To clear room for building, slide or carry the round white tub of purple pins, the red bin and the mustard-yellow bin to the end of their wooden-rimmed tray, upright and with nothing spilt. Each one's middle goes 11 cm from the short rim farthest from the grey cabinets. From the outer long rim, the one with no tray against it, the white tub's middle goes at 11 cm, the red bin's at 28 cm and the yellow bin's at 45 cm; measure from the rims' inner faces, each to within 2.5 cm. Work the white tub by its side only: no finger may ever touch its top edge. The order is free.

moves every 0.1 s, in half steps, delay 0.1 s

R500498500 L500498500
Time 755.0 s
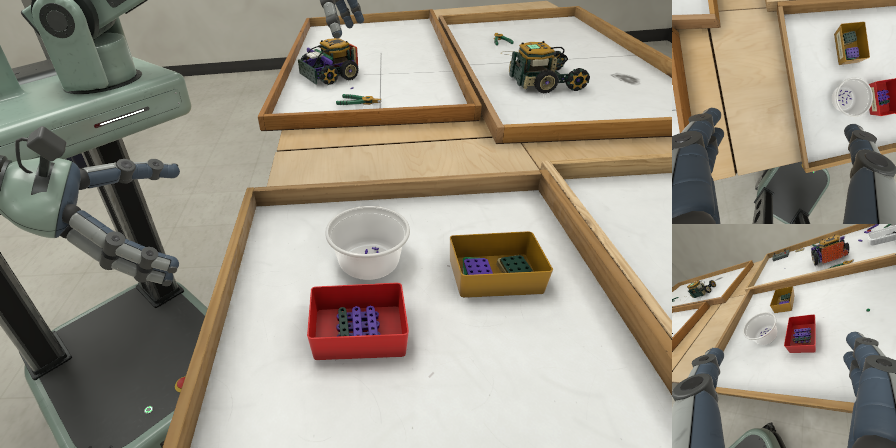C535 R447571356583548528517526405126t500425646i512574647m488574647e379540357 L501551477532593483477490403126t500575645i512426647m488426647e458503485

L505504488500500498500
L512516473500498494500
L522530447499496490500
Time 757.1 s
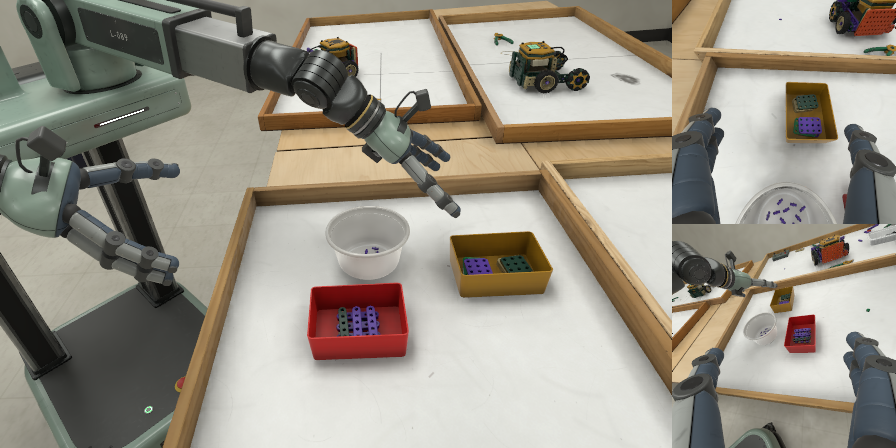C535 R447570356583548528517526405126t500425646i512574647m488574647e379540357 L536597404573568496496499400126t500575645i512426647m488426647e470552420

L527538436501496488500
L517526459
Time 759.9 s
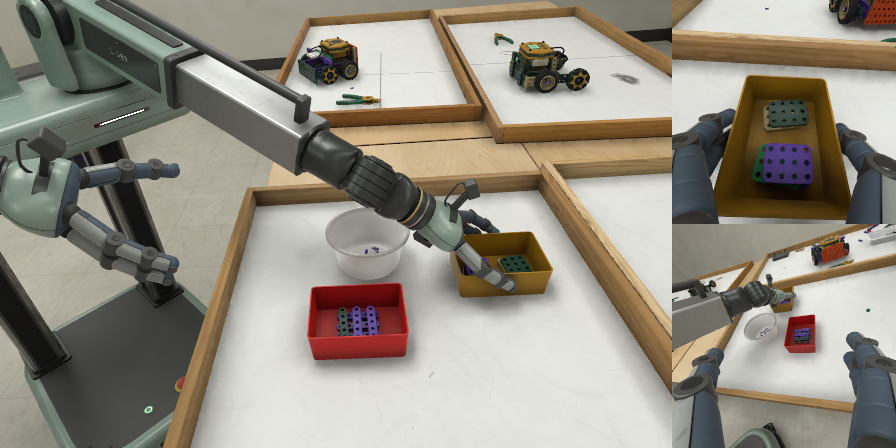C535 R447570356583548528517526405126t500425646i512574647m488574647e379540357 L554623391579562499499500400099t500560646i512444647m488444647e486578405

Lt500502500i500499500m500504500
Lt500499500i500501500m500501500
Lt500495500i500504500m500502500
Lt500490501i500507501m500505501
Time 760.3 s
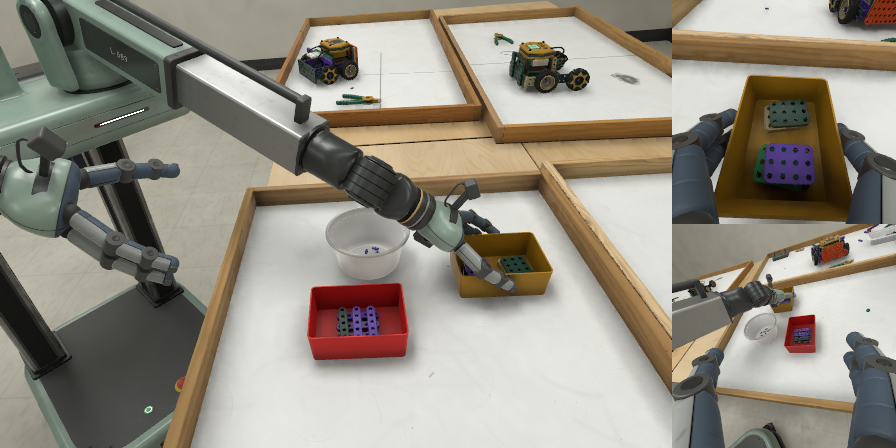C535 R447571356583548528517526405126t500425646i512574647m488574647e379540357 L554623391579562499499500400097t500559646i512445647m488446647e486578405

Lt500490501i500507501m500507501
Lt500490501i500509501m500509501
Lm500509500
L500492500i500509500
L500480500
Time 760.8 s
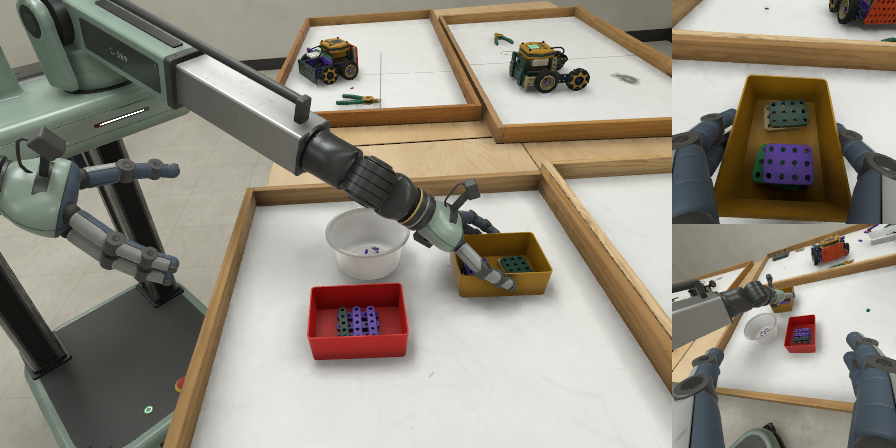C535 R447570356583548528517526405126t500425646i512574647m488574647e379540357 L554623391579562499499500400094t500557646i512445647m488446647e486578405

L500470500
L500464500
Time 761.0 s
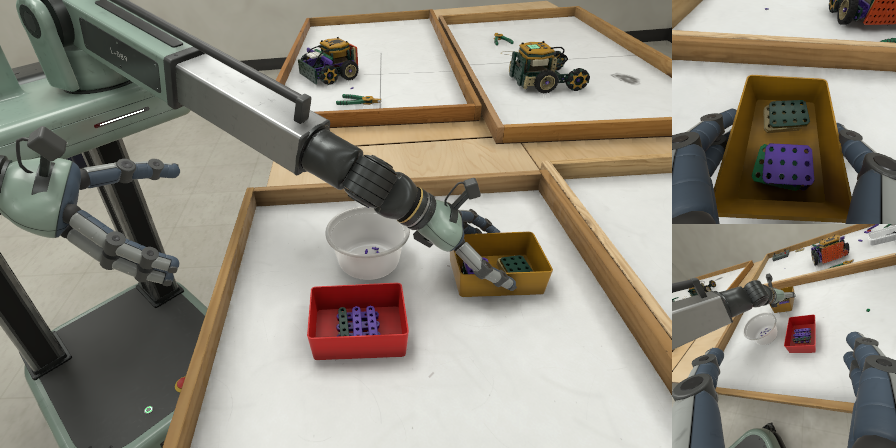C535 R447571356583548528517526405126t500425646i512574647m488574647e379540357 L554622391579562499499500400094t500557646i512446647m488447647e486577405

L498470500
L498480500
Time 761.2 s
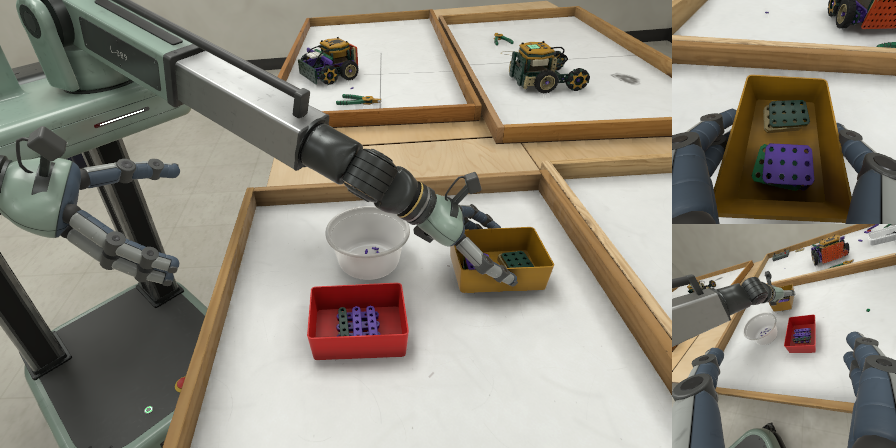C535 R447571356583548528517526405126t500425646i512574647m488574647e379540357 L554620391579562499499500400094t500557646i512446647m488447647e486575405

hold
hold
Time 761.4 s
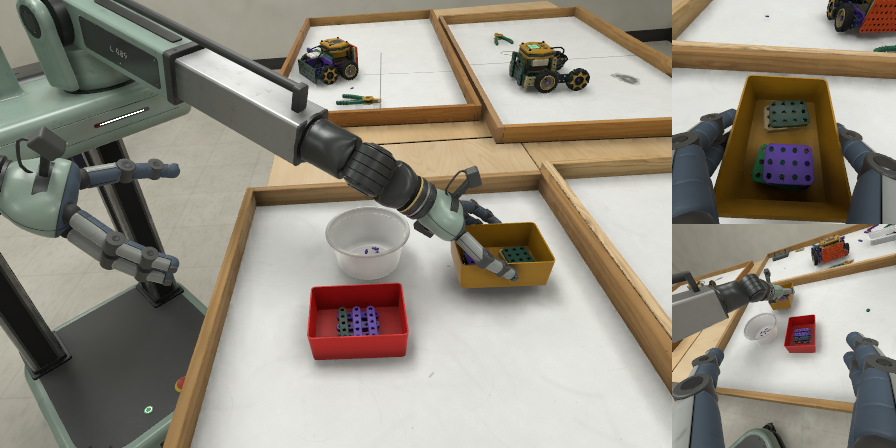C535 R447570356583548528517526405126t500425646i512574647m488574647e379540357 L554618391579562499499500400094t500557646i512445647m488447647e486573405

hold
L503496518
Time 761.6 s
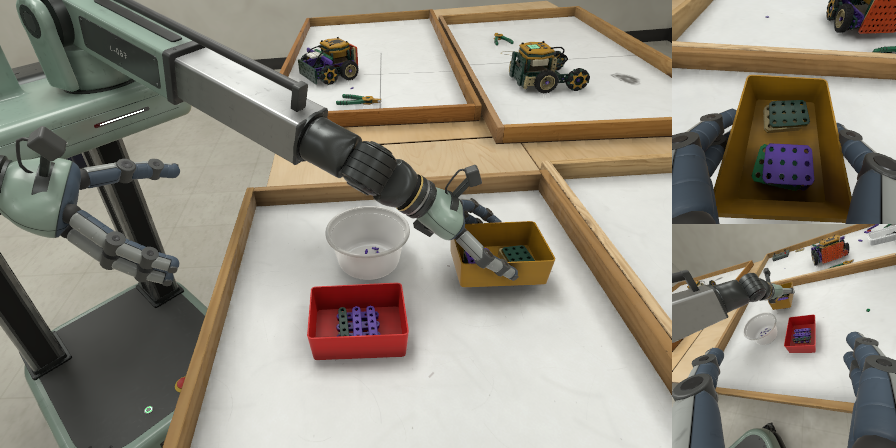C535 R447571356583548528517526405126t500425646i512574647m488574647e379540357 L554617391579562499499500400094t500557646i512446647m488447647e486573405

L507496541
L513494573
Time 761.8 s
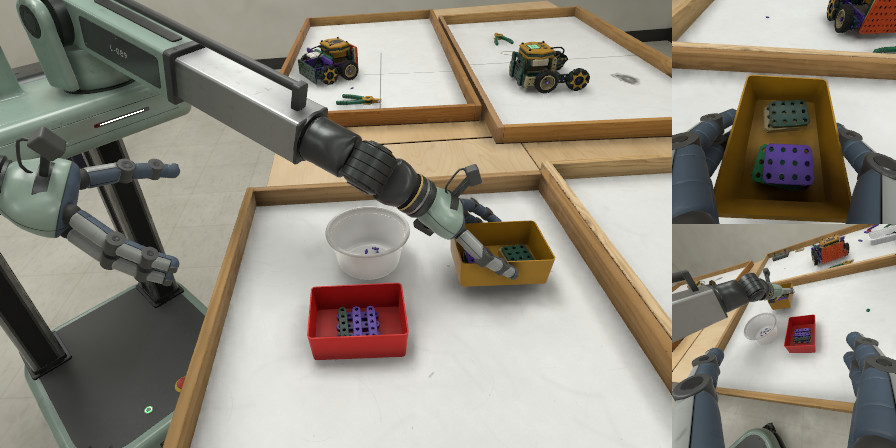C535 R447571356583548528517526405126t500425646i512574647m488574647e379540357 L554617392579562499499500400094t500557646i512446647m488447647e486573406

L515494595500498500500
L520494614
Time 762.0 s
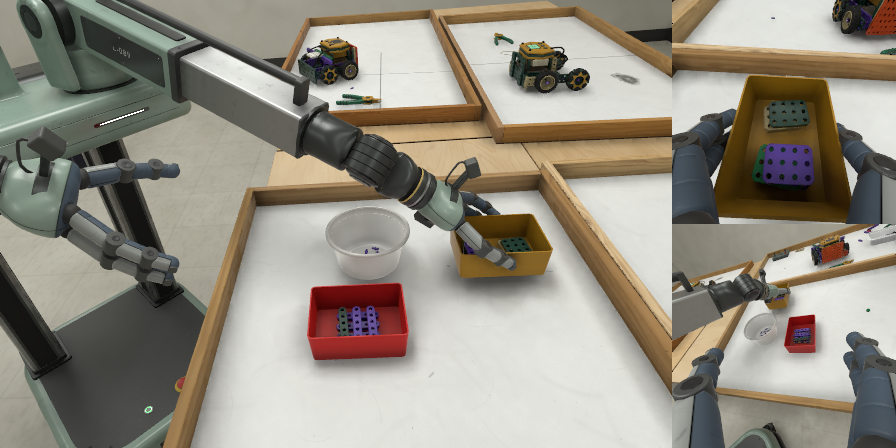C535 R447571356583548528517526405126t500425646i512574647m488574647e379540357 L555617398579562499499500400094t500557646i512446647m488447647e486572410

L519494622
L519496616500498498500
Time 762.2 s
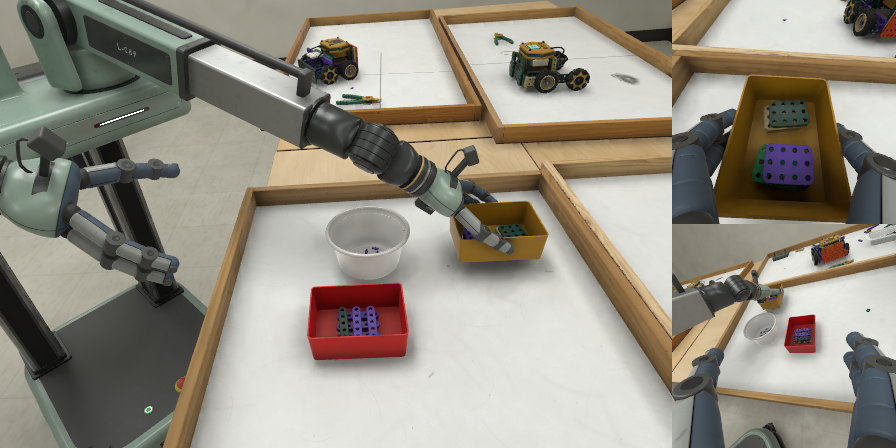C535 R447571356583548528517526405126t500425646i512574647m488574647e379540357 L557617407579562499499500400094t500557646i512446647m488447647e487572417

L516502602
L512512575
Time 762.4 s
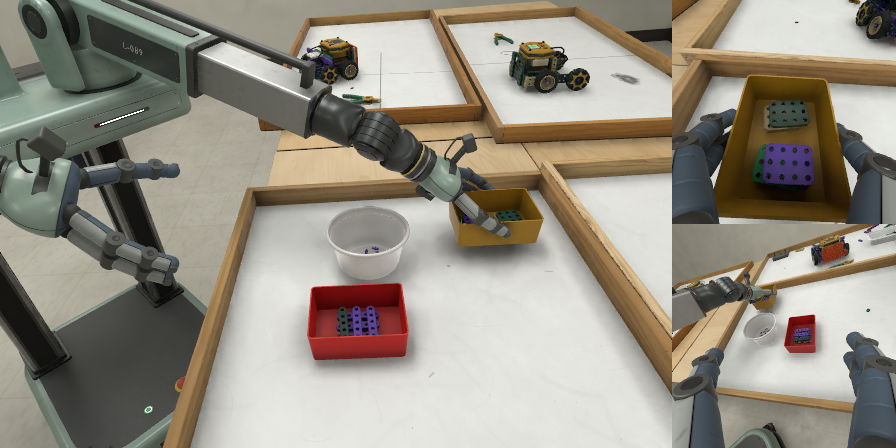C535 R447570356583548528517526405126t500425646i512574647m488574647e379540357 L558617416579561500500500400094t500557646i512445647m488447647e488572425

L508522551500498500500
L504530530
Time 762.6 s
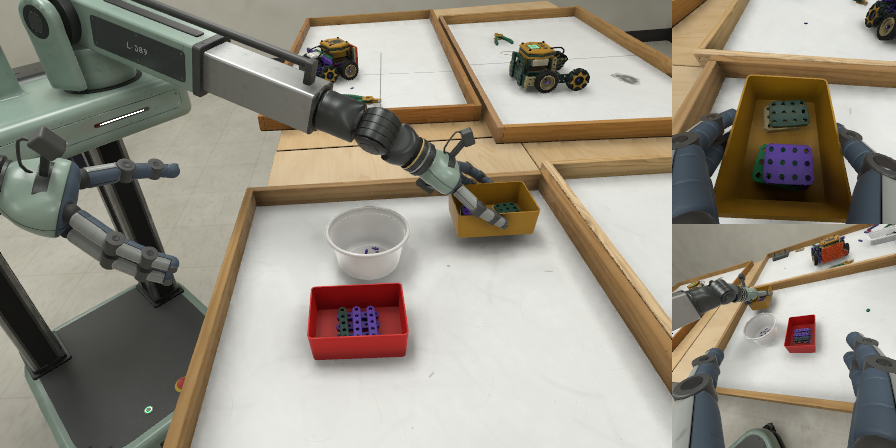C535 R447570356583548528517526405126t500425646i512574647m488574647e379540357 L559618423579561500500500400094t500557646i512445647m488447647e489573431

L501532514
L500524506
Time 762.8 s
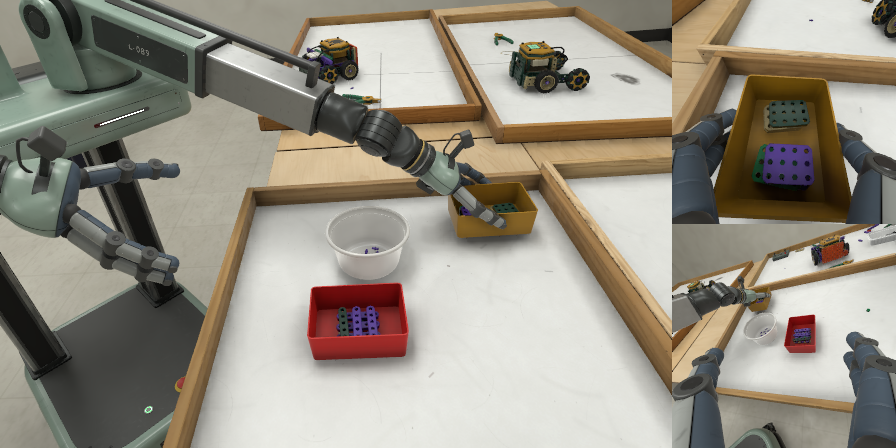C535 R447570356583548528517526405126t500425646i512574647m488574647e379540357 L560620425579561500500500400094t500557646i512445647m488447647e489574434

L500512502500500500500t500493500i500507500m500506500
Lt500498500i500502500m500502500
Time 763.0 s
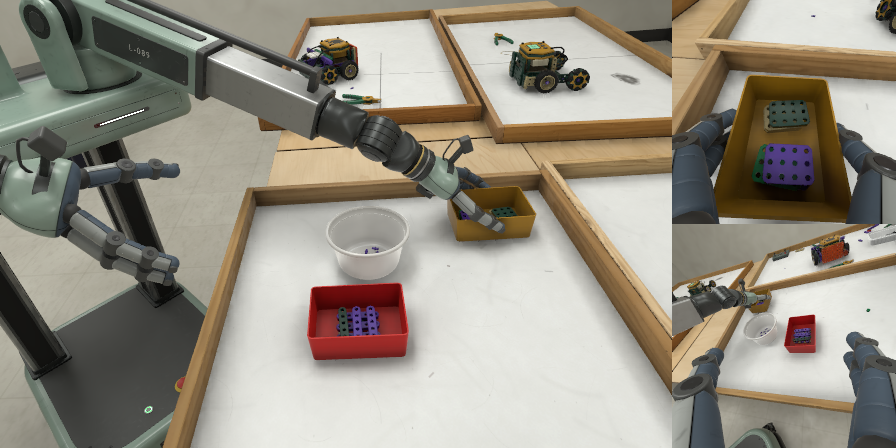C535 R447571356583548528517526405126t500425646i512574647m488574647e379540357 L560623425579561500501500400094t500557646i512445647m488447647e489577434

Lt500501500i500499500m500499500
Lt500503500i500497500m500497500
Lt500505500i500495500m500495500
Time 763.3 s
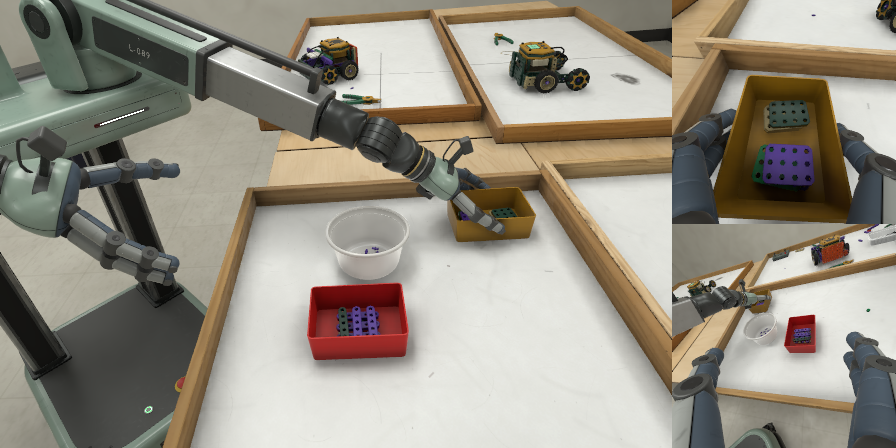C535 R447570356583548528517526405126t500425646i512574647m488574647e379540357 L560623426579561500500500400097t500559645i512444646m488445646e490577434

Lt500510500i500489500m500488500
Lt500508500i500491500m500490500
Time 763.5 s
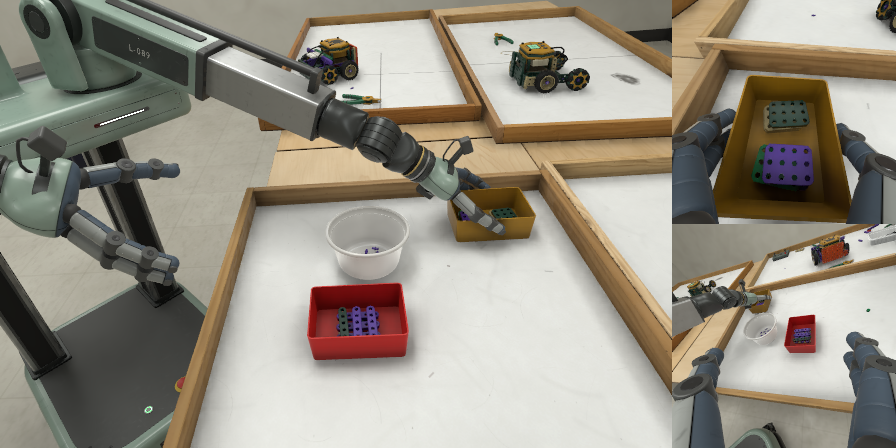C535 R447570356583548528517526405126t500425646i512574647m488574647e379540357 L560623425579561500500500400103t500562645i512441646m488442647e490577434

Lt500504500
hold
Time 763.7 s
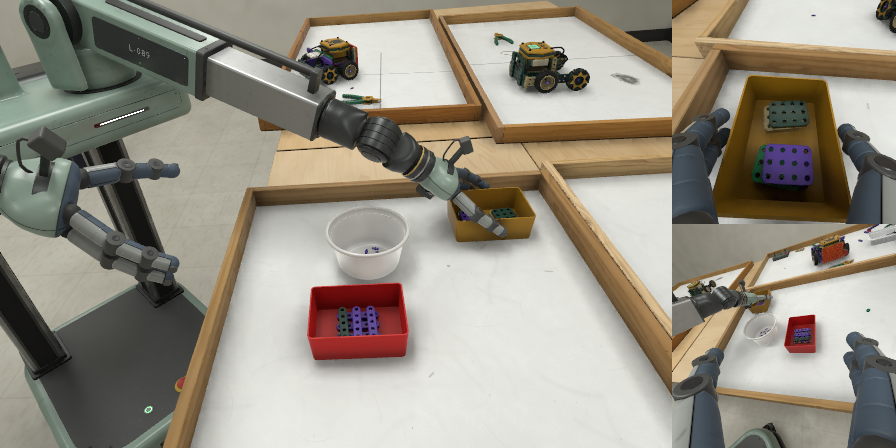C535 R447570356583548528517526405126t500425646i512574647m488574647e379540357 L560623425579561500500500400117t500568645i512434647m488435647e490577434

hold
hold
hold
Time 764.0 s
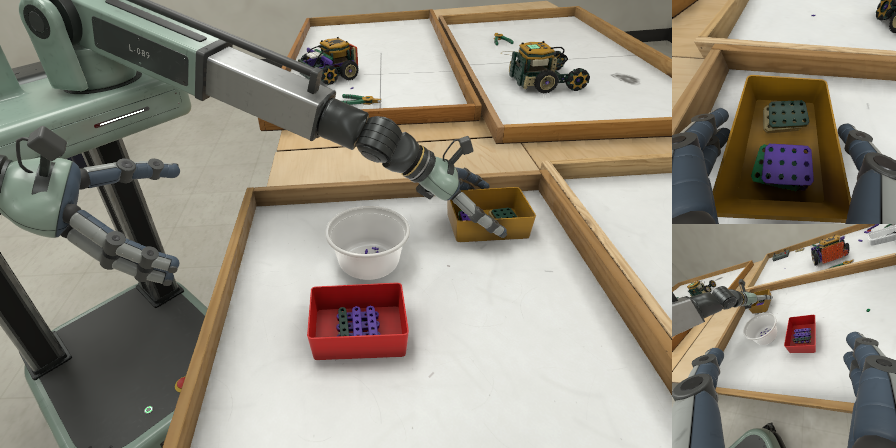C535 R447570356583548528517526405126t500425646i512574647m488574647e379540357 L560623425579561500500500400117t500568645i512434647m488434647e490577434

R509510511498500498500 L490482499t500505500i500494500m500494500
R520522526496502496500 L480464499t500507500i500492500m500492500
R537538547495504492500 L466442499
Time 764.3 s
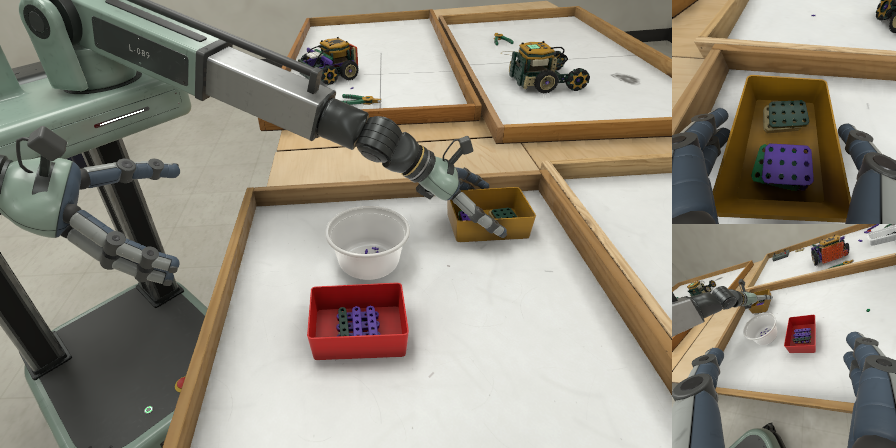C535 R447571356583548528517525405126t500425646i512574647m488574647e379540358 L560622425579561500500500400120t500569645i512432647m488432647e489577434

R550548562491504489500 L456430503
R561560575489506487500 L451426510
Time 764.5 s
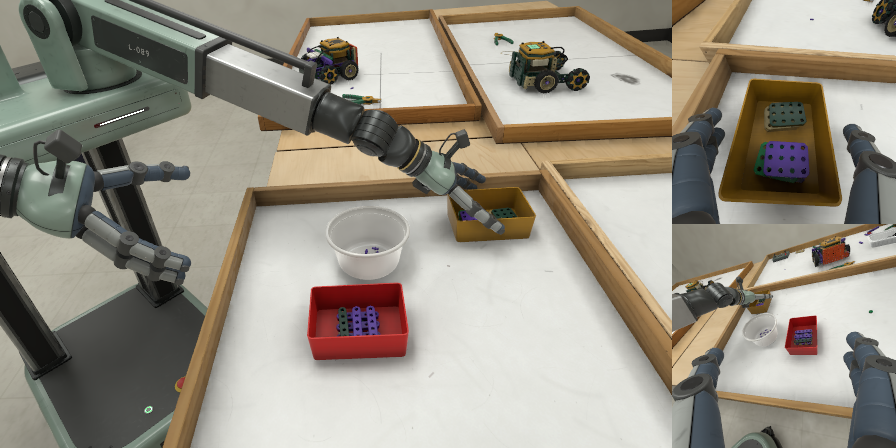C535 R450573359584547526517524404126t500425646i512574647m488574647e380543361 L557619425579561500500500400126t500574645i512426646m488426646e487573434

R566566583489506487500 L452426523
R570570587489506485500 L458426547500500502500
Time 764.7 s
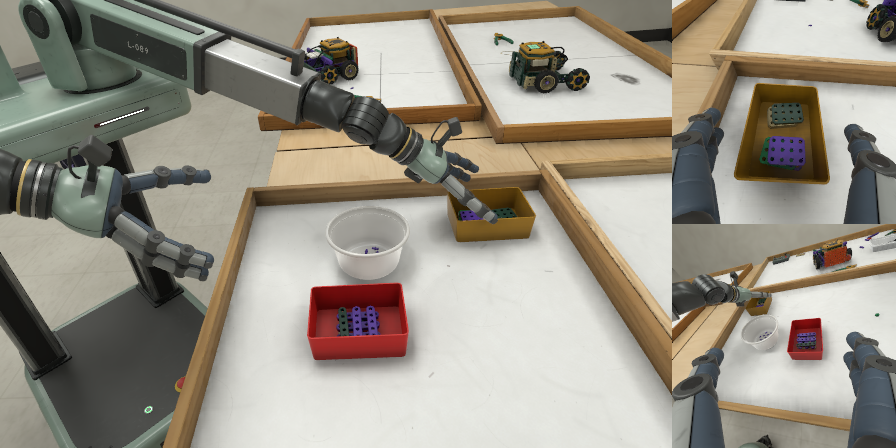C535 R455578365586545524516521404126t500425646i512574647m488574647e383547366 L553613426579561500500500400126t500575645i512426646m488426647e483568435

R570570589487506485500 L466424574500498504500
R572572590487504485500 L473424598
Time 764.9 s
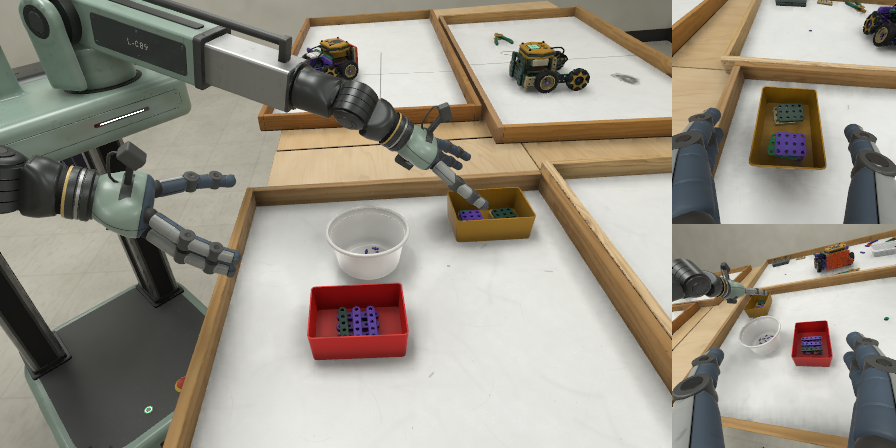C535 R460583372588542521515517403126t500425646i512574647m488574647e386553373 L550607428579561500500500400126t500575645i512426646m488426647e479563438

R572572590487504487500 L478424611500496504500
R572572588487504487500 L481424619502496504500
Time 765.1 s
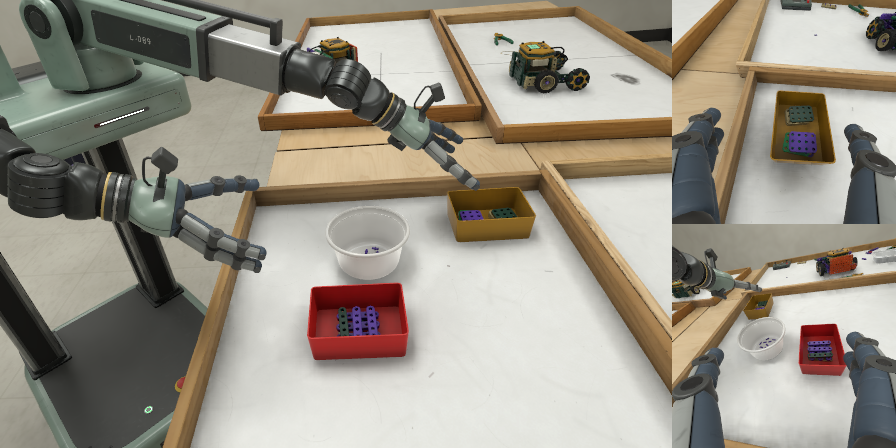C535 R466589379590539519515513402126t500425646i512574647m488574647e390559380 L547601436578563500501500400126t500575645i512426646m488426647e477558444

R568570585487504487500 L483428619502496504500
R562566579489504487500 L486434613500498504500
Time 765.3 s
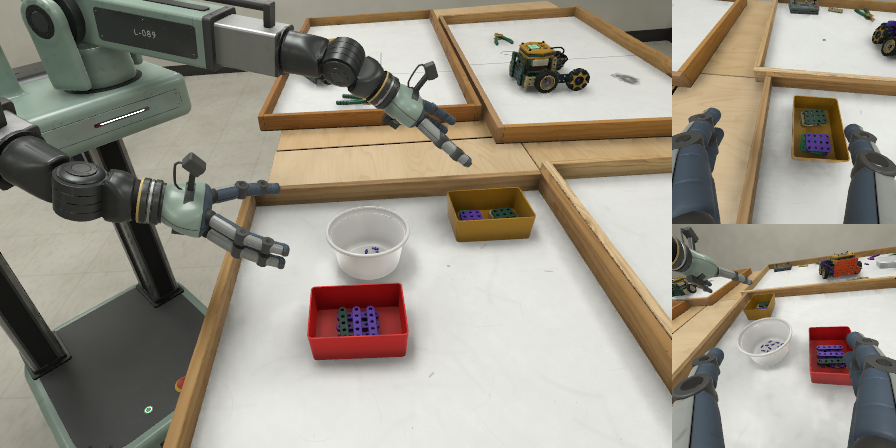C535 R472595386592536516514509401126t500425646i512574647m488574647e395565386 L546595445577563501502500400126t500575645i512426646m488426647e475552451

R555558568491504489500 L488442601500498504500
R544546553493502491500 L490454581
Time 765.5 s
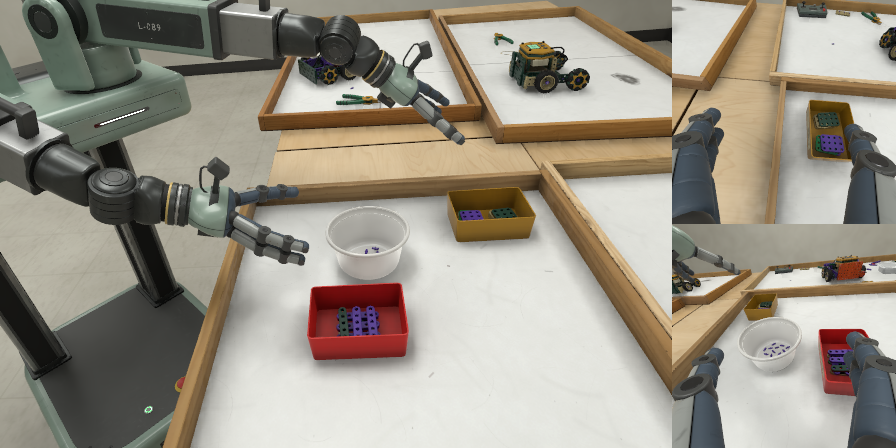C535 R478600393593533514513505401126t500425646i512574647m488574647e399571392 L545590455577564502503500400126t500575645i512426646m488426647e473547459

R533532541494502494500 L494464560
R518520523 L495478536
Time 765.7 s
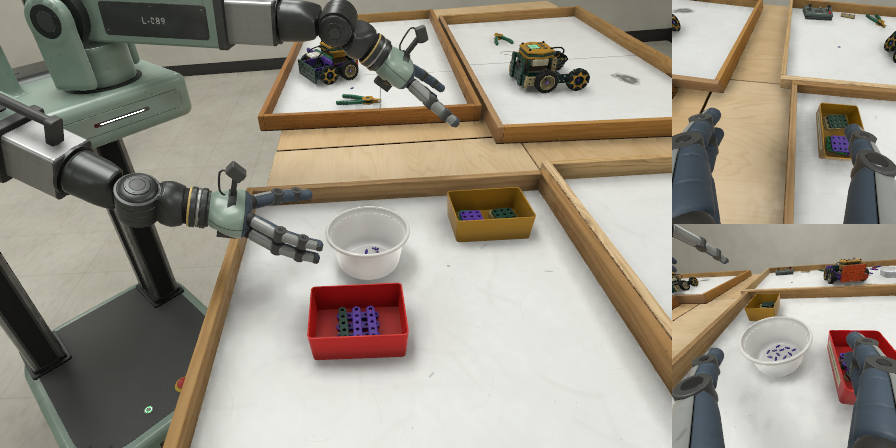C535 R482605398594530512512502401126t500425646i512574647m488574647e402576396 L544586462576565502503499400126t500575645i512426646m488426647e473544465

R509508513
R502502502498500500500
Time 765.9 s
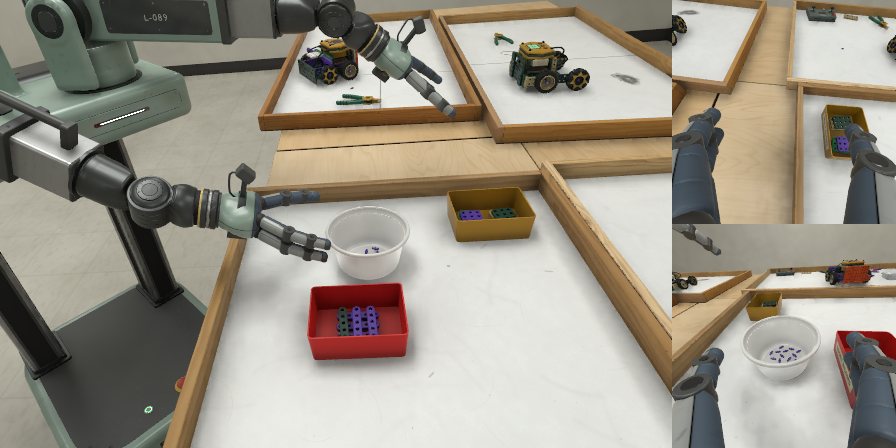C535 R484607401595529512512501401126t500425646i512574647m488574647e404578399 L543583466576565502503499400126t500575645i512426646m488426647e472542468

hold
hold
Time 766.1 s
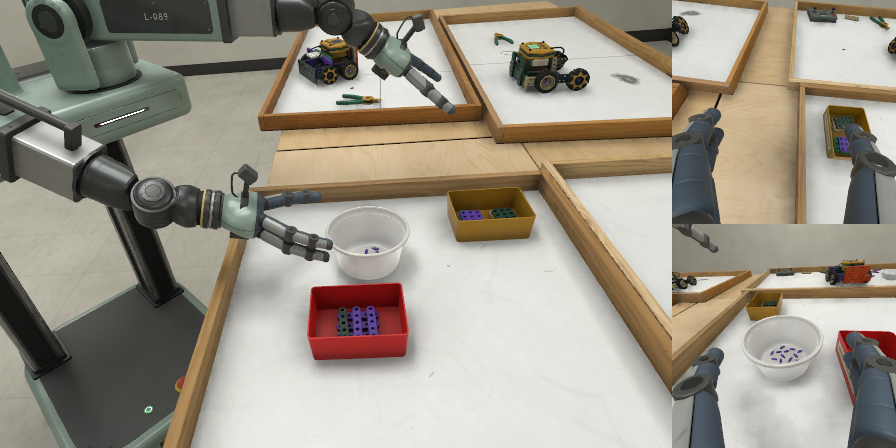C535 R484607401595529511512500401126t500425646i512574647m488574647e404579399 L543583467576565502503500400126t500575645i512426646m488426647e472542468

R500498500
hold
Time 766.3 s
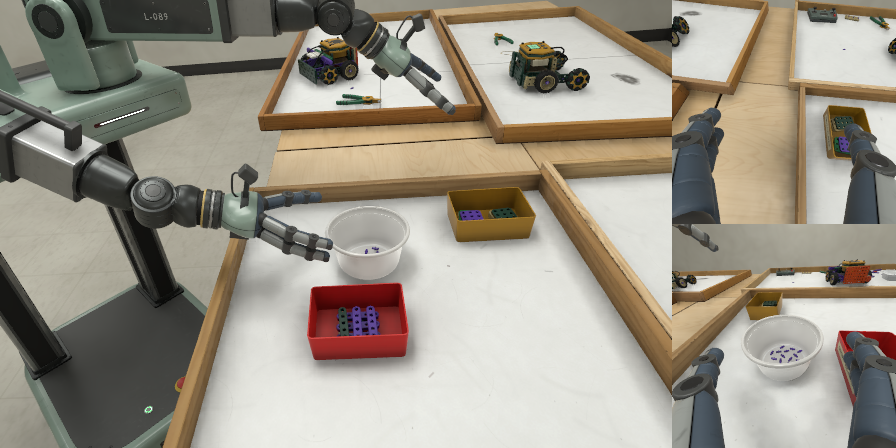C535 R484607401595529511512500401126t500425646i512574647m488574647e404578399 L543583467576565502503500400126t500575645i512426646m488426647e472542468

hold
R500496500
L498498498
hold
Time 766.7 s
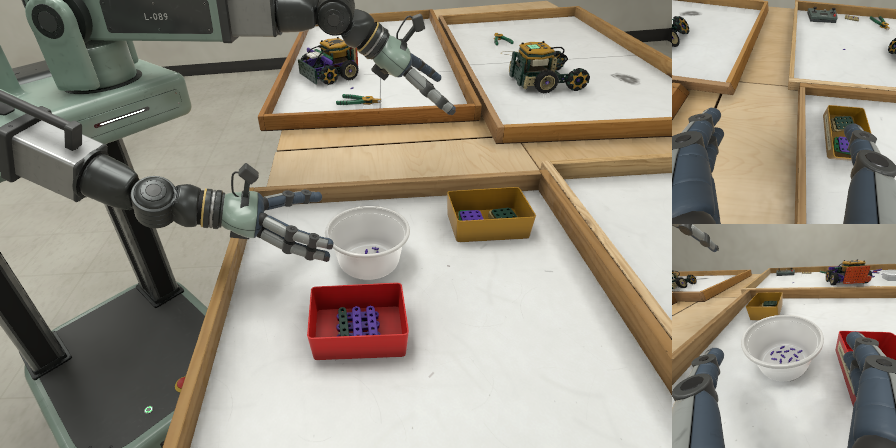C535 R485607401595529511512500401126t500425646i512574647m488574647e405578399 L543583467576565502503500400126t500575645i512426646m488426647e472542468

hold
R500518498
R502540498 L500498498
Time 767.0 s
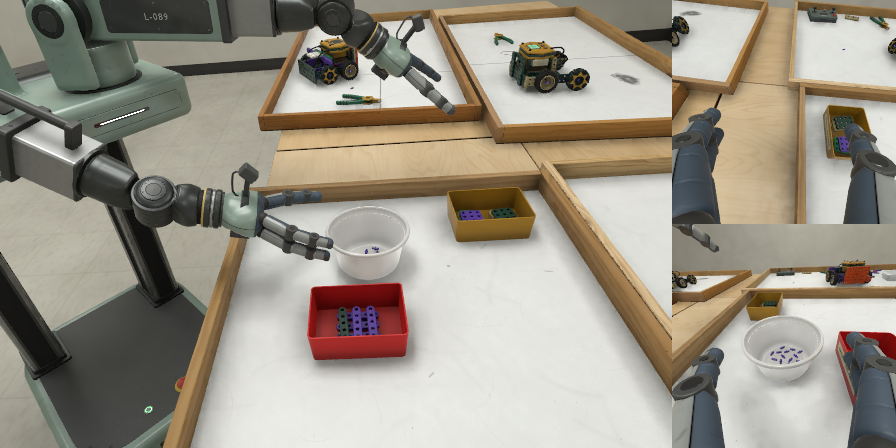C535 R485607401595529511512500401126t500425646i512574647m488574647e405578399 L543583467576565502503500400126t500575645i512426646m488426647e472542468

R512566501
R524580502
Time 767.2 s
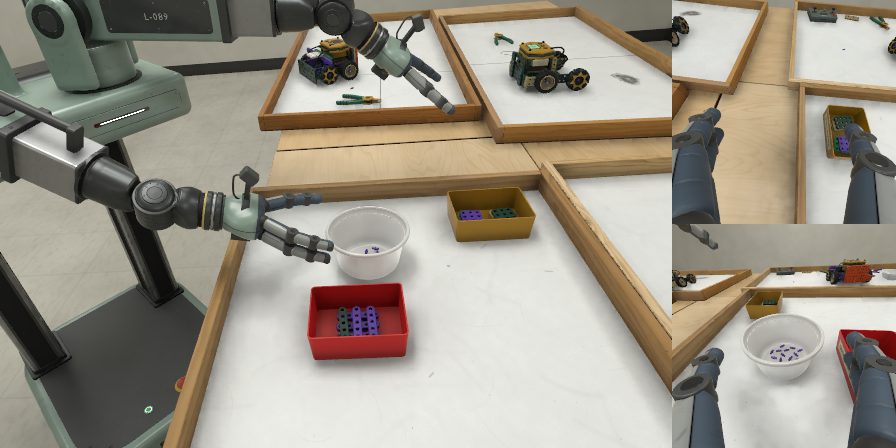C535 R485609401595529512512500401126t500425646i512574647m488574647e405580399 L543583466576565502503500400126t500575645i512426646m488426647e472542468

R544578505502500500500
R560566506
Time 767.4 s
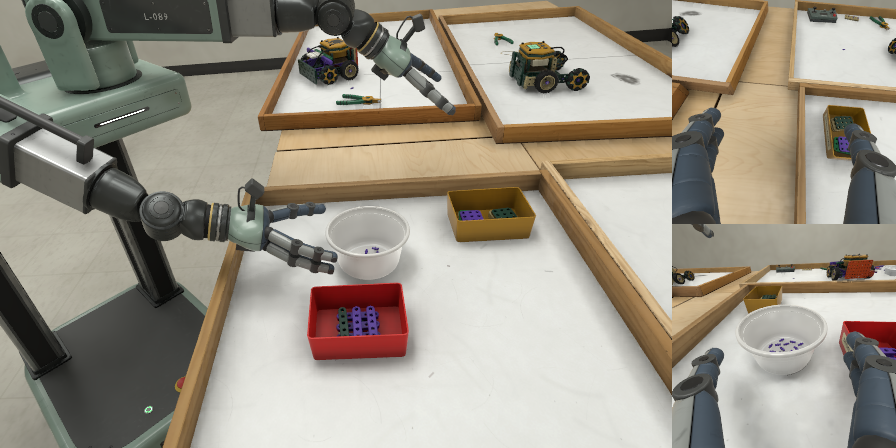C535 R486615401595529512512500401126t500425646i512574647m488574647e407586399 L543583466576565502503500400126t500575645i512426646m488426647e472542468

R566544507
R562526507t500505500i500495500m500495500
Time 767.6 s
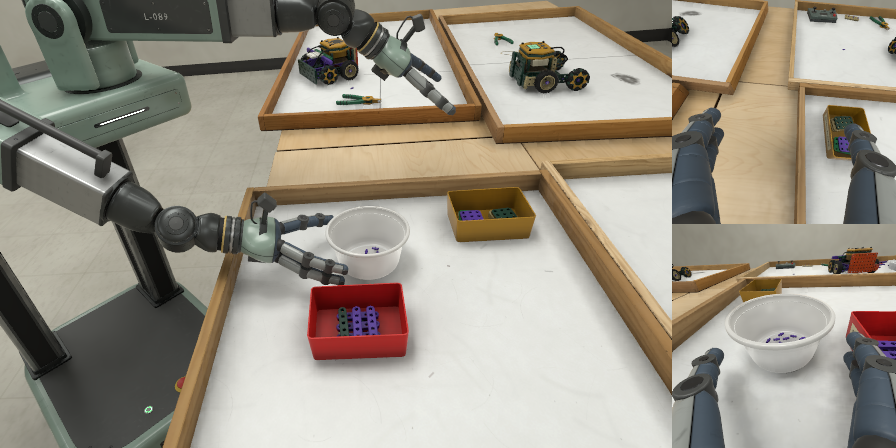C535 R490621402595529512512500401126t500425646i512574647m488574647e411591399 L543583466576565502503500400126t500575645i512426646m488426647e472542468

R552512506
R542504505t500504500i500496500m500496500
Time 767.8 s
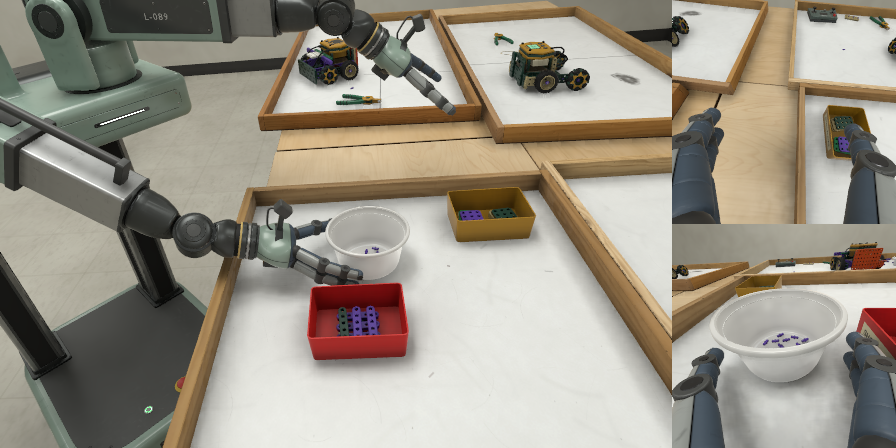C535 R496624402595529512512501401126t500426646i512572647m488572647e417594400 L543583466576565502503500400126t500575645i512426646m488426647e472542468

R528500502t500504500i500496500m500496500
R514498501i500496500m500496500
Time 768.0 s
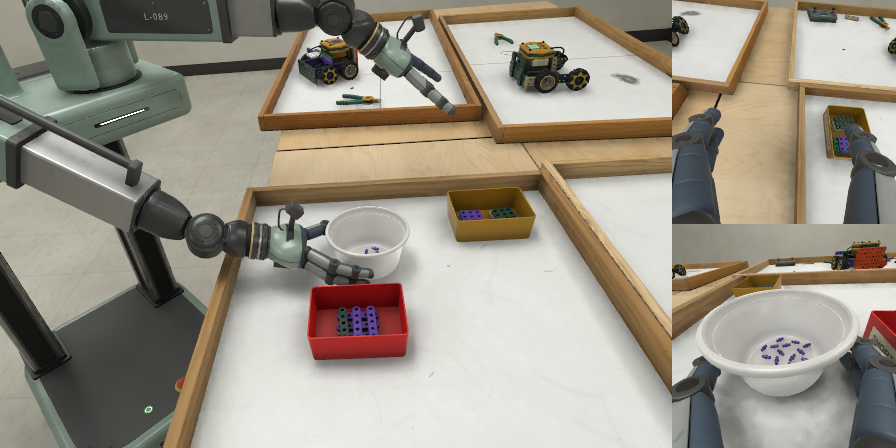C535 R500625403595529512512501401122t500430646i512569647m488569647e420595400 L543583466576565502503500400126t500575645i512426646m488426647e472542468

Rt500503500i500496500m500496500
Rt500503500i500496500m500496500
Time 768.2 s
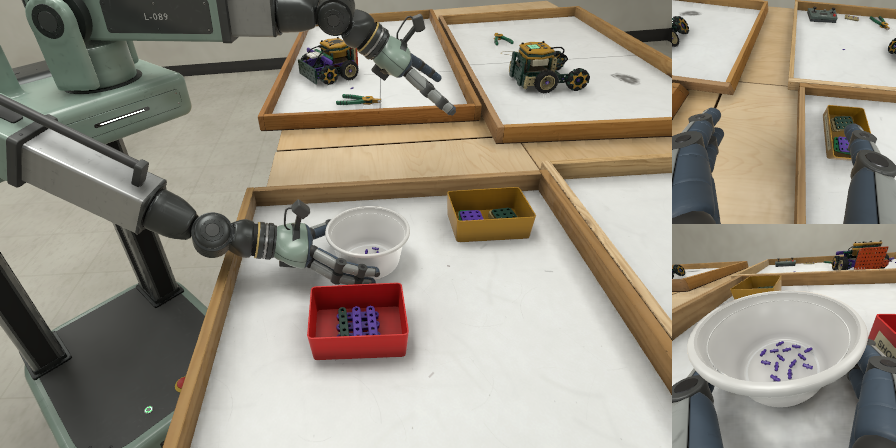C535 R501625403595529512512500401116t500432646i512566647m488566647e422595400 L543583466576565502503500400126t500575645i512426646m488426647e472542468

Ri500496500m500496500
Rt500500499i500501500
Rt500498500m500497500
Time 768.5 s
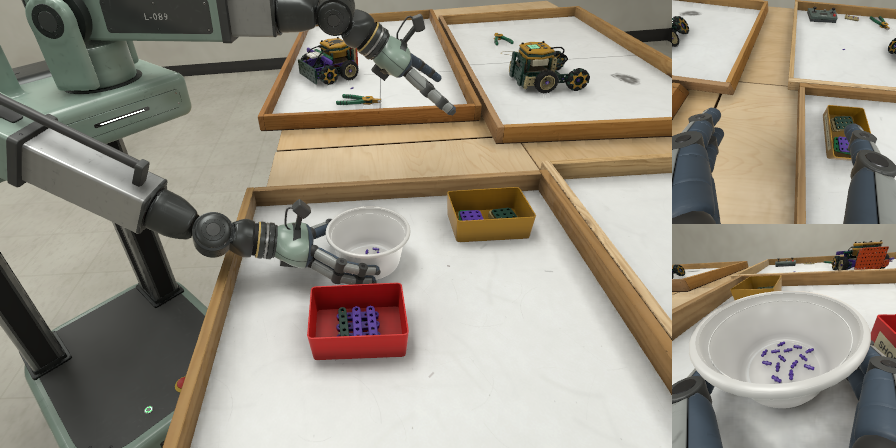C535 R502625403595529512512501401111t500434646i512563647m488561647e422595400 L543583466576565502503500400126t500575645i512426646m488426647e472542468

Rm500497500
Rm500497499
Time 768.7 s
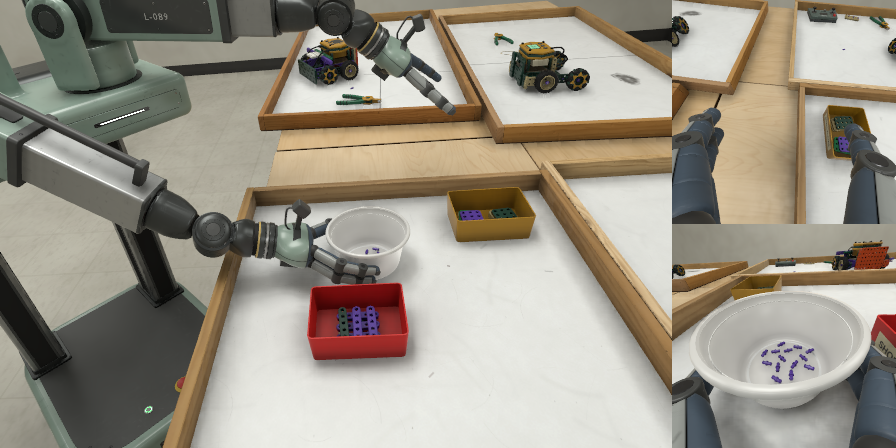C535 R502625403595529512512501401113t500433645i512565647m488560647e422595400 L543583466576565502503500400126t500575645i512426646m488426647e472542468

Ri500501500m500496500
Rm500501500
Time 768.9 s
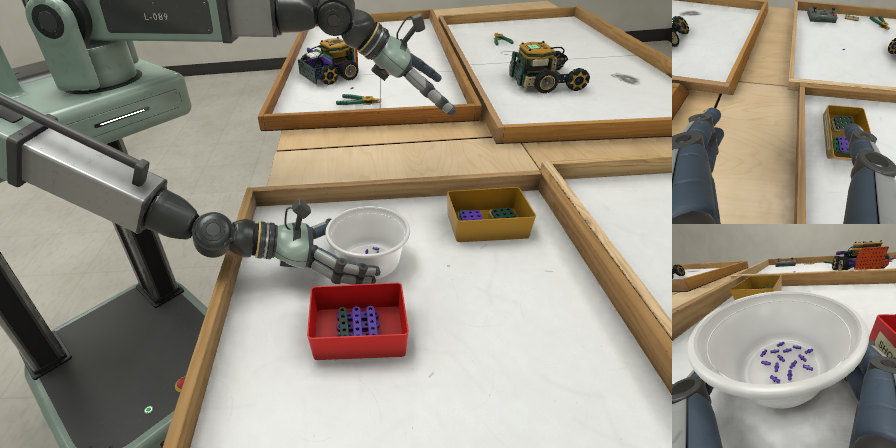C535 R502625403595529512512501401113t500432646i512565647m488558647e422595400 L543583466576565502503500400126t500575645i512426646m488426647e472542468

Rt500507501i500498501m500499501
Rt500510502i500494501m500495501
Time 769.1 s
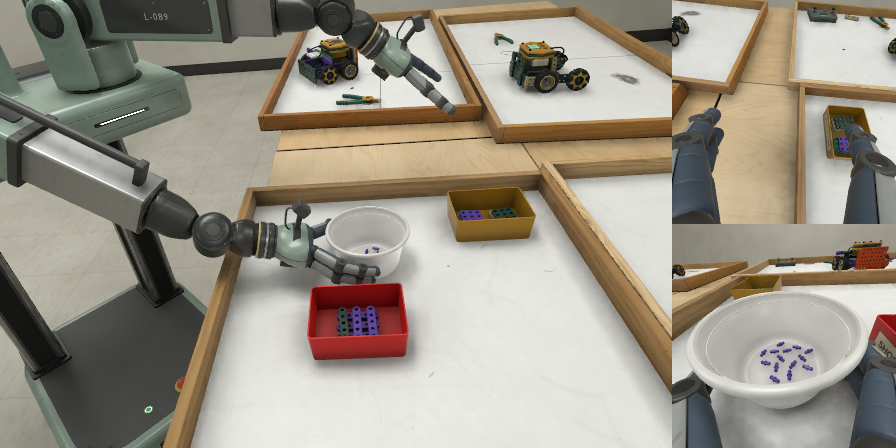C535 R502625403595529512512501401114t500432646i512566647m488559647e422595400 L543583466576565502503500400126t500575645i512426646m488426647e472542468

Rt500509501
Rm500492501
hold
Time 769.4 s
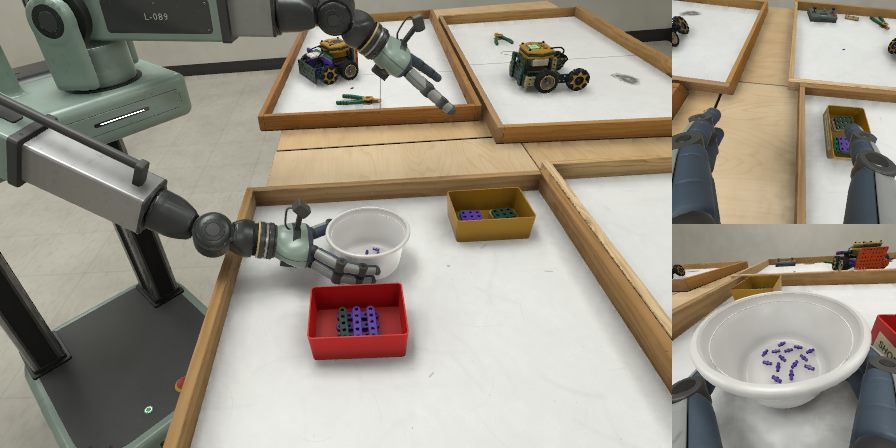C535 R502625403595529512512500401108t500436646i512563647m488559647e422595400 L543583466576565502503500400126t500575645i512426646m488426647e472542468

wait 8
R500490500
R500482500
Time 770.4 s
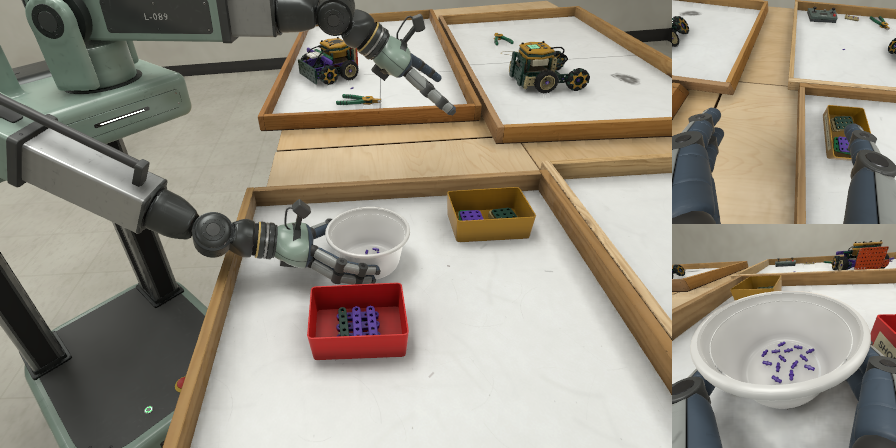C535 R502625403595529512512500401107t500436646i512563647m488558647e422595400 L543583466576565502503500400126t500575645i512426646m488426647e472542468

R500482498
hold
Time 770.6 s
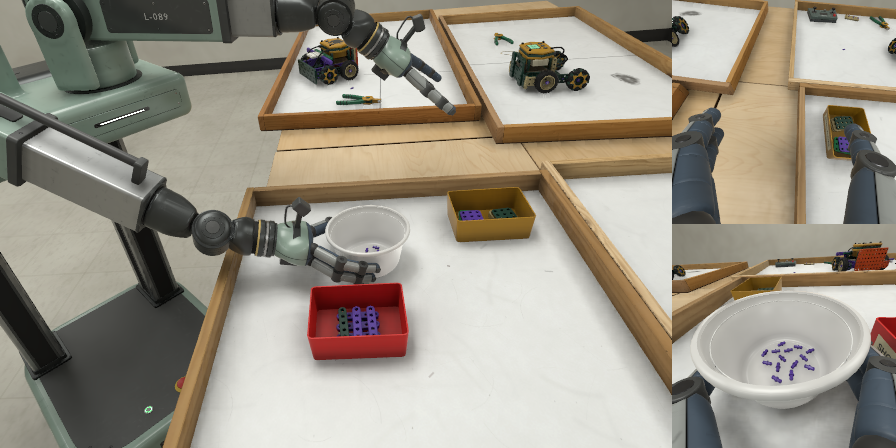C535 R502624403595529512512501401107t500436646i512563647m488558647e422594400 L543583466576565502503500400126t500575645i512426646m488426647e472542468

hold
hold
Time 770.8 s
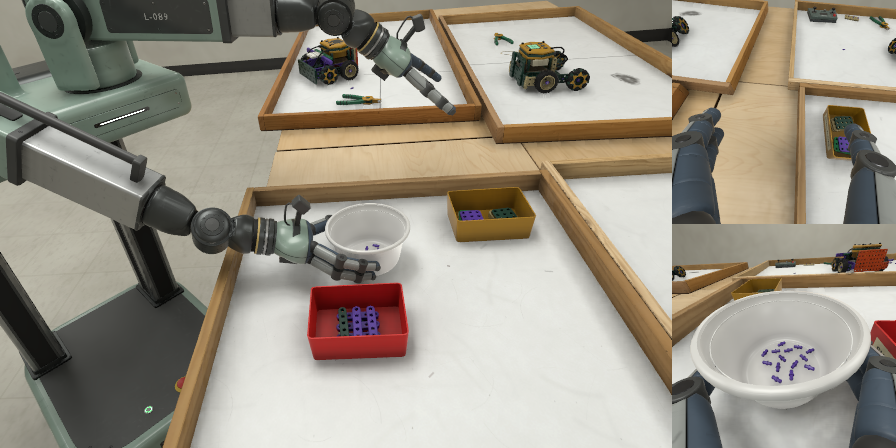C535 R502623403595529512512501401107t500436646i512563647m488558647e422593400 L543583466576565502503500400126t500575645i512426646m488426647e472542468

hold
R494496504500494500500
R487496509500486500500
